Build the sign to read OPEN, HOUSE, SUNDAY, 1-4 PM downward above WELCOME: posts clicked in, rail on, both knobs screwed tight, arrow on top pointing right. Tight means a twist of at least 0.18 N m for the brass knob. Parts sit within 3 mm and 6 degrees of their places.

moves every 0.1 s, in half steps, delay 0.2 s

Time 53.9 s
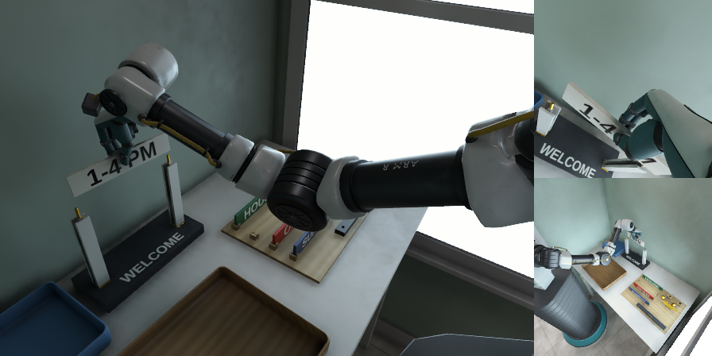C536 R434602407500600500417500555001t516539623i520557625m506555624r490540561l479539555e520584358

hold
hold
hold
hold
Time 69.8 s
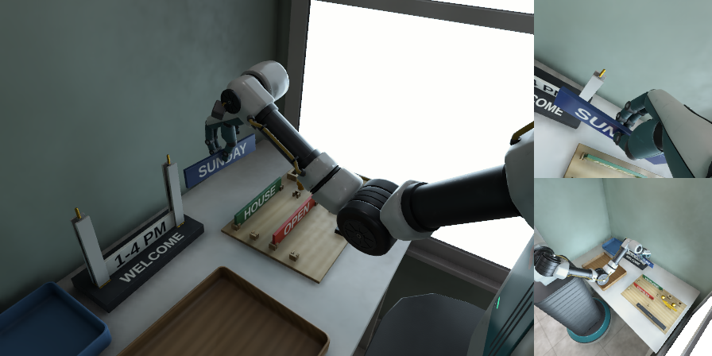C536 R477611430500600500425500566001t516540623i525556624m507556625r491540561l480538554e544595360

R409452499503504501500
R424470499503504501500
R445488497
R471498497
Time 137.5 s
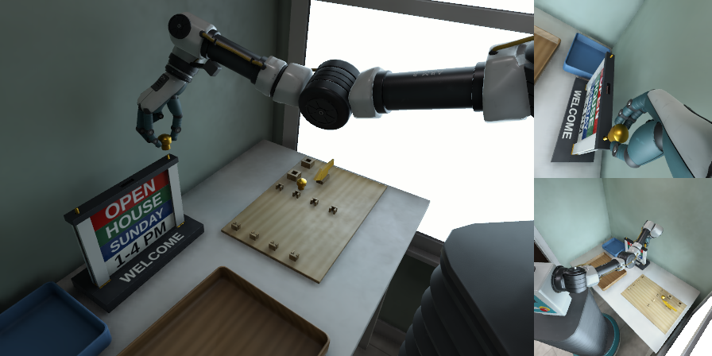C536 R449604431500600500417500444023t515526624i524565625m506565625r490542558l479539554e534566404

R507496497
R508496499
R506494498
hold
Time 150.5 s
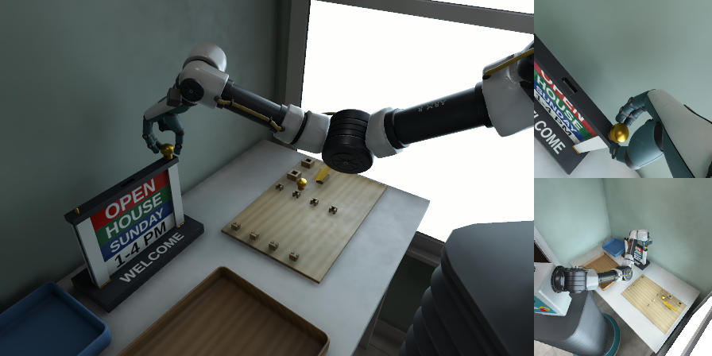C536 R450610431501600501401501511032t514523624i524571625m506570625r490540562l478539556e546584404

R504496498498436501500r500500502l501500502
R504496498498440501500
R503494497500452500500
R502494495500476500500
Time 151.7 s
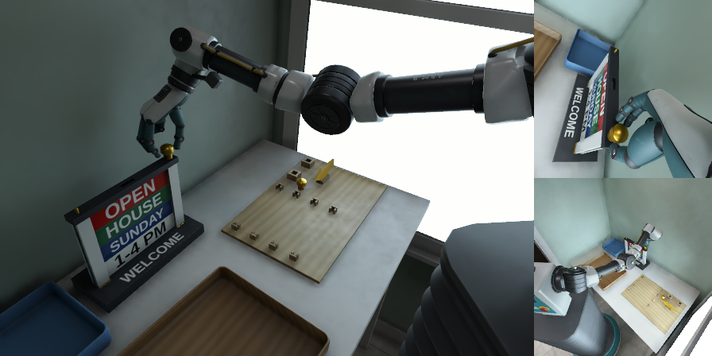C536 R450610431500600500416500445029t515525625i524569626m506569625r490540566l479539559e536569404

R503496497500562500500t502516495i499493498m500494498r500501498l500500499
R503496497501572502500t504528490i498487496m500489496r500500497l500500497
R503496497501582502500t505531488i498484495m500487495
R500496496500590500500i497483494r500500497
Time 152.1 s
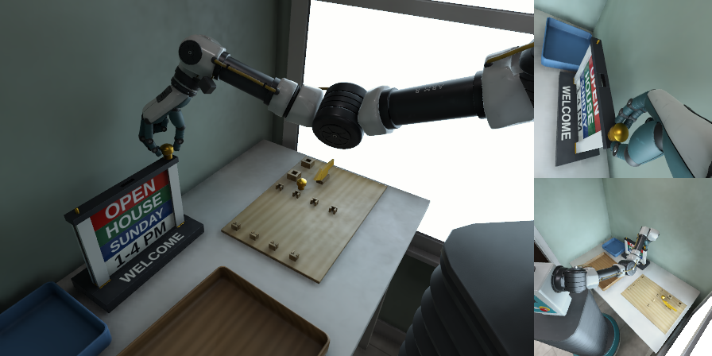C536 R450610431501600500402501479022t514528624i524566625m506566625r490540565l479539559e545581405

R500496496500600500500t504528490i498484495m499488495r500500497l501501498
R500496496500608500500t504525491i498486496m499490496l501501498
R501496497502612499500t504521493i498489497m499492497r500500497l501501498
R499496498501612497500t504517495i498491498m500494498l500500498
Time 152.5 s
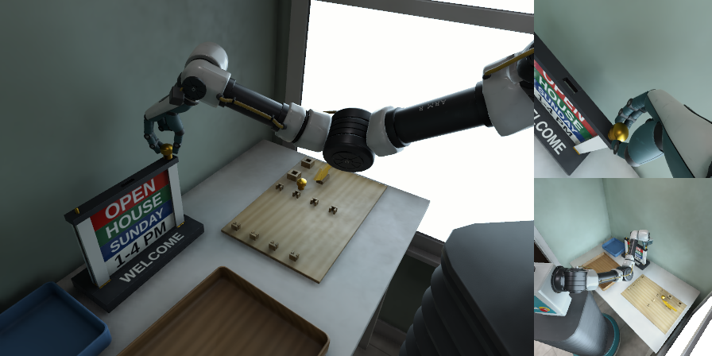C536 R450610431500600500411500546021t513529624i524565625m506565624r490540561l479540555e544589395

R501496497501602497500t504513496i498493498m500496498r500501497l500500498
R501496497502590499500t504511497i499494498m500497499l500500498
R501496497502578499500t503509498i499495499m500498499r500501498l500501498
R501496497502548499500t504511498i499494499
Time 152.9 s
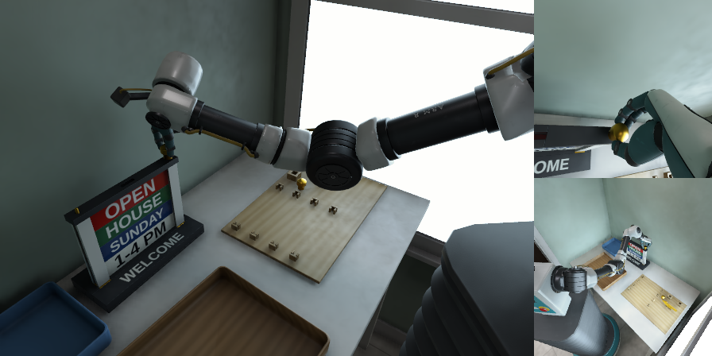C536 R450610430500600499469500595022t513528624i524565625m506565624r490541558l479540553e531581382

Rt504517496i499492498m500495499r499501499
Rt505519495i499491497m500494498l500501499
R504496498499500498500t505517495i499492497r499501499
Rt505514496i499493498m500496498r500501499
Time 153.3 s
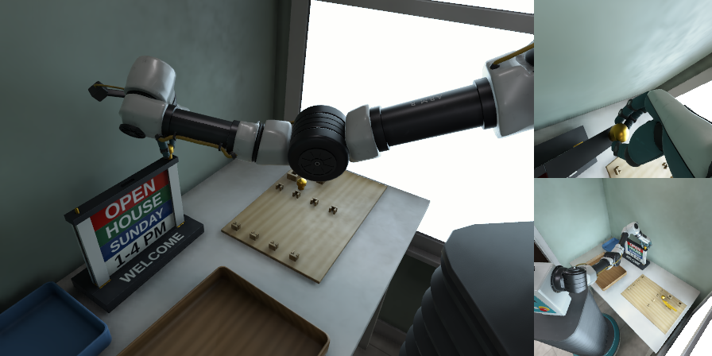C536 R450610430499600501497499600022t513528624i524565625m506565625r490542557l479541551e527576379

Rt503510498i499495499m500497499
R501496497499494498500t501503500i500498500m500499500
R501496497500484500500t500499500i500501500m500501500r500499501
R502496499500456500500t500497500i500503500m500503500
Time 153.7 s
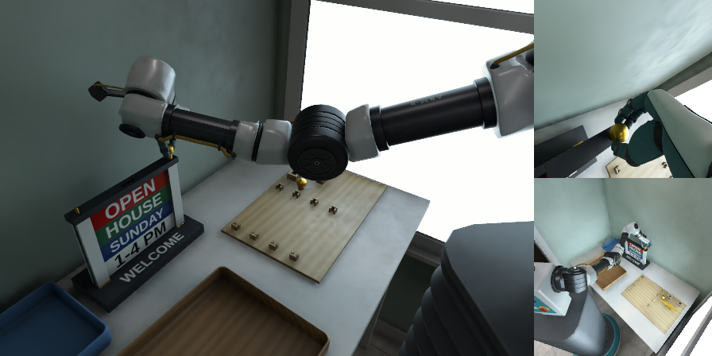C536 R450610430500600500497500600022t513528624i524565625m506565625r490542556l478542551e527576379

R504498498499428498500t500496500i500505500m500505500
R504498498499410498500
R504496498498398501500t500498500m500502500
R504494498498392501500t501498500m500501500r500499504l500499501
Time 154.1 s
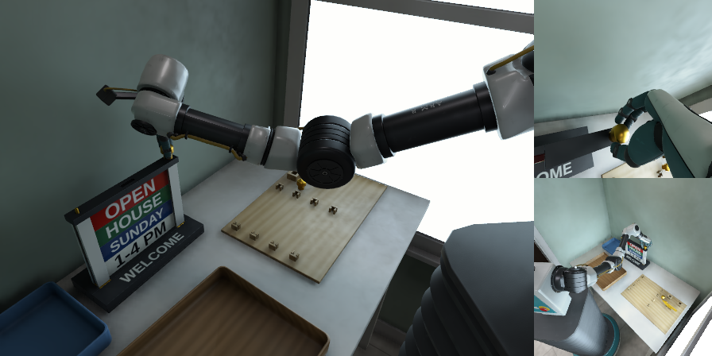C536 R450611431500600500459500591030t513524625i524569626m506569625r490541557l478542551e536586385

R503494497498388501500t501499500i499501500l501498505
R503494497498390501500r500501505l500498504
R501494497498400501500t501500500r500500505l501499506
R501494497498408501500r500500504l500499504
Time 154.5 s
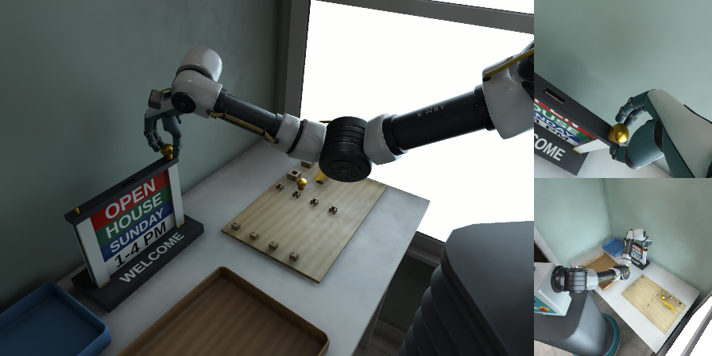C536 R450610431501600500406501535033t514522625i524571626m506571625r490540560l479540554e546587401

R501494497499420503500r500499503l500499504
R504496498498432501500r500500502l500500502
R504496498498440501500
R503494497498446501500r500500501
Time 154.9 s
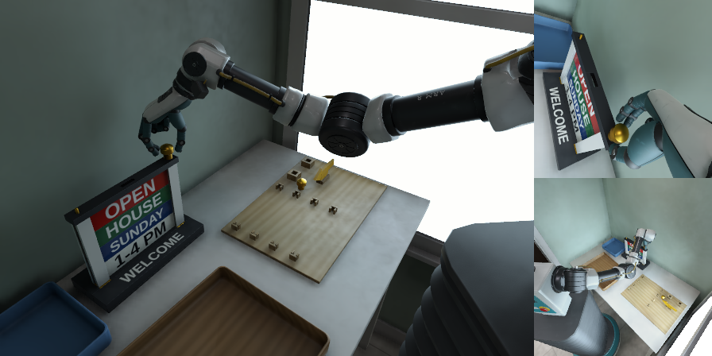C536 R450611431500600501404500472034t515522625i524571626m506571625r490540565l478539559e542577405

R503494497500468500500
hold
hold
hold
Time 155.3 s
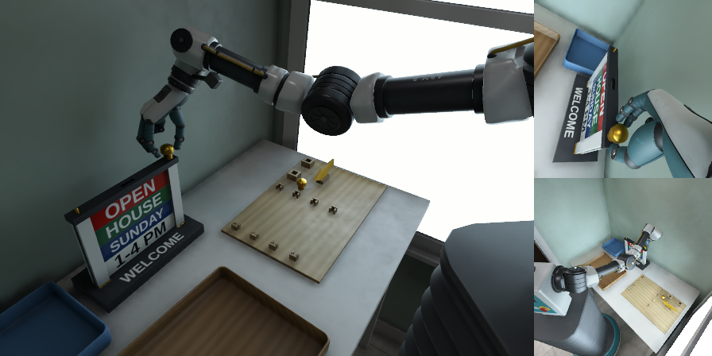C536 R450610431500600500417500444034t515522625i524571626m506571625r490540566l479539559e535568404

hold
R505496496500506500500t500506500i500494500m500496501
R503496497500514500500
R504496498500536500500t500506500m500495500
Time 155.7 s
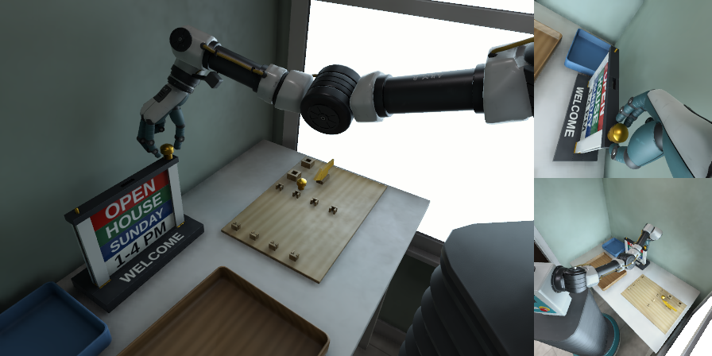C536 R450610431500600500417500444034t515522625i524571626m506571625r490540566l479539559e535568404

R506496498501558502500t501505499i500498499m500499499
R505496496501570502500t502516495i499493498m500494497r500500497l500500498
R503496497500578500500t504525491i498488496m500490495l501500497
R500496496500588500500t504525491i498486496m500489495r500500497
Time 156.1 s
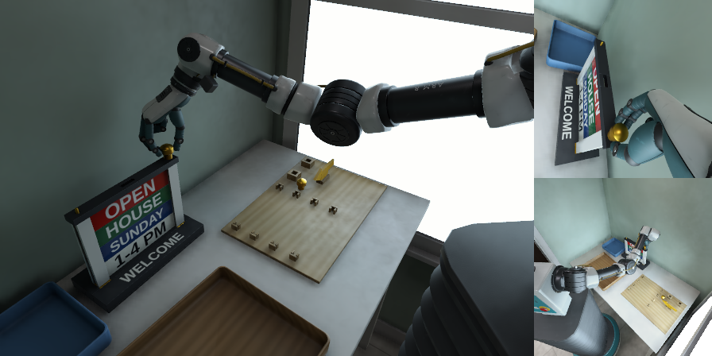C536 R450610431500600500404500473024t514527625i524567625m506567625r490540566l479539559e545580406

R500496496500596500500t504525491m500489496r500500497l501501497
R500496496500604500500i498486495r500500497
R501496497502610499500t504524491m500490496r500500497l500500498
R501496497502614499500t504521493i498488497m500492497r500500497l500500498
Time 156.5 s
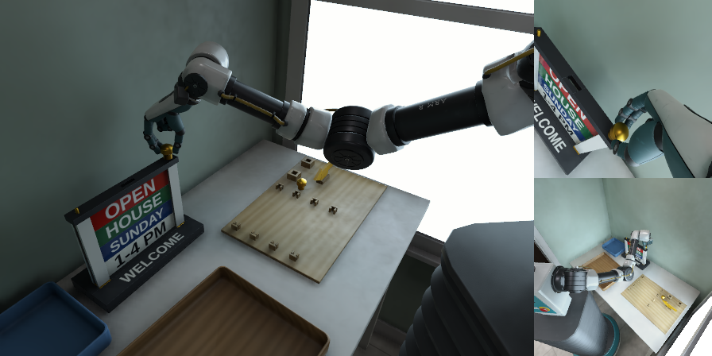C536 R450610431500600500404500529021t514529624i524566625m506565624r490540563l479539556e546587400

R499496498502608499500t503518494i498490497m500493497l500500498
R499496498502596499500t503517495i498491498m499494498r500501497l500501498
R501496497501584497500t504515495i498492497m499495498l500501498
R501494497501560497500t504514496i499493498m500496499
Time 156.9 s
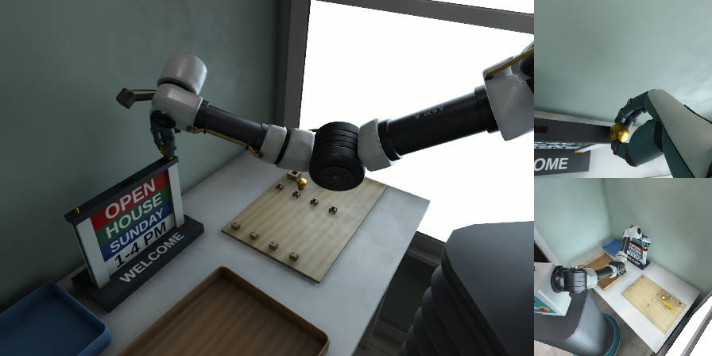C536 R450610431499600500455500590022t514529624i524565625m506565624r490540559l479540553e536586385

Rr499501499l500501499
R504494498500506500500t504520494i499491497m500494498
Rt505524492i498489496m500491496r499501499
Ri498487496m500490496
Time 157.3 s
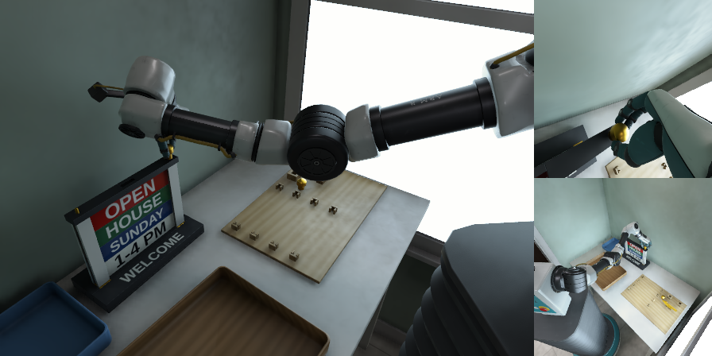C536 R450610430500600500497500600022t514528624i524566625m506565625r490541557l478541551e527576379

R501494497500496500500t502512497i499494499m500495499
R501494497500490500500t500499500i500501500m500501500
R502494499499468498500t500497500i500503500m500503500
R502496499499438498500t500496500i500504500m500505500
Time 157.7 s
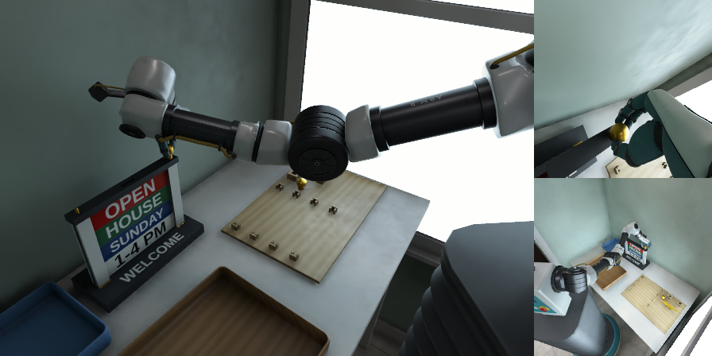C536 R450610430499600501496499600022t514528624i524566625m506565625r490542556l478542551e528577379

R502496499500418500500i500504500
R504496498498404501500t500498500i500502500
R504496498498392501500
R504496498500388500500t500499500r500499502l500499501
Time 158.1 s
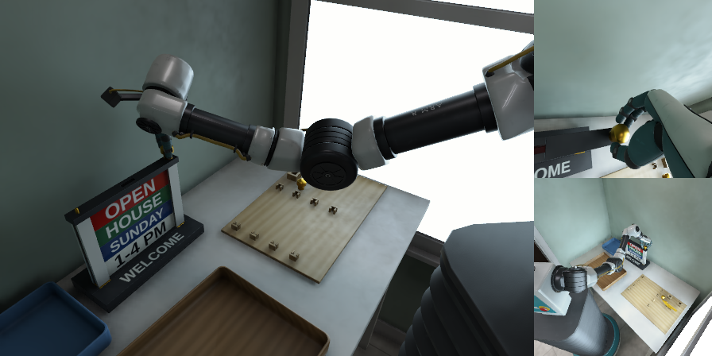C536 R450610431500600500450500587031t514524624i524570625m506570625r490542556l478542551e538587388

R503494497500388500500t501499500m500501500l500500503
R501494497498396501500i500501500r500499506l501498505
R501496497498404501500l500499503
R501496497498416501500l501498504
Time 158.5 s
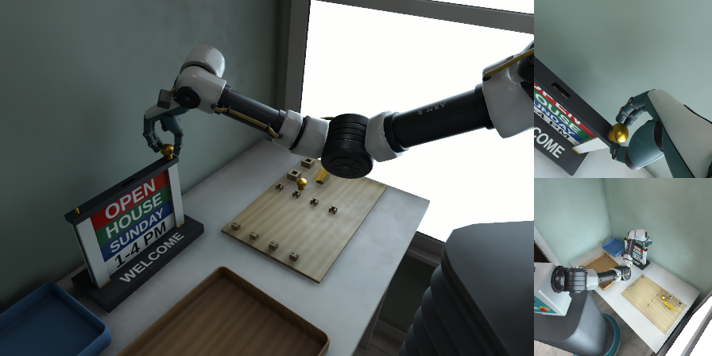C536 R450610431501600501403500524032t514523624i524570625m506570625r490541558l478541553e546586402

R503494497498430501500r500500502
R504494498498438501500r500500502l501499503
R504494498498444501500r500500502
R503494497498458501500r500500502l500500502
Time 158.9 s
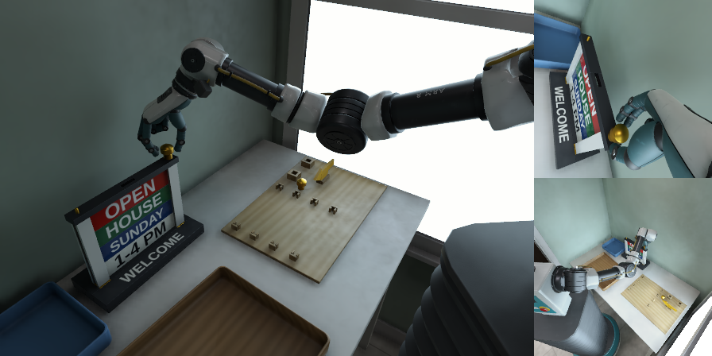C536 R450611431500600501404501471033t515523624i524571625m506571625r490541563l478539557e543578405

R504494494500480500500r500500502
hold
R506496498
R506496498500500500500
